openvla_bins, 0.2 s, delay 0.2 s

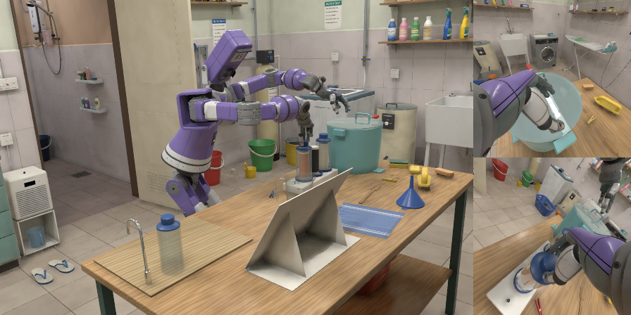R 317 -69 2022, 5 96 28, 42 -27 86, 36, tips 15 20 124, 24 72 125, 6 71 125, -10 41 58. L 542 -242 2199, 38 90 -22, -80 21 -56, 63, tips 15 -8 124, 24 -86 125, 6 -86 125, -10 -40 66. Base. Camera 742, -5 -96 -28

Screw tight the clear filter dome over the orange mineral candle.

127 128 127 131 184 145 57 129 131 126 128 126 127 128 127 127 128 128 128 128 128 128 128 128 128 169 128 128 128 128 128 128 128 128 128 128 128 128 128 128 128
